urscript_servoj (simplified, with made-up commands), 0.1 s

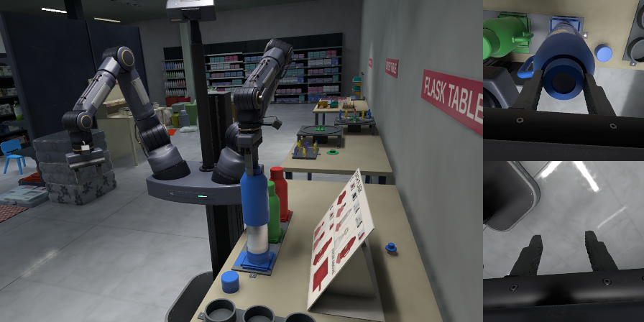R joints -38 20 -45 111 -7 53 -56, 404 -247 307, 0 0 -100, 82 -57 0, 53. L joints -24 -10 -29 123 -28 68 96, 289 308 355, -2 1 -100, 100 -1 -2, 49. Torso joints 584. Base. Camera 1210 600 690, -90 -32 -30, -32 95 -6
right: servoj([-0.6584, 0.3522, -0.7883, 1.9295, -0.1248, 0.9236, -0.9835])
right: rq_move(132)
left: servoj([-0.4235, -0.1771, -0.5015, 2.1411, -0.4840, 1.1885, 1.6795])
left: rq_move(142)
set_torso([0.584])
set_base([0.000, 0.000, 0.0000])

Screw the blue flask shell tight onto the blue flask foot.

left: servoj([-0.3784, -0.0791, -0.5656, 2.2310, -0.4887, 0.9791, 1.6491])
left: rq_move(164)
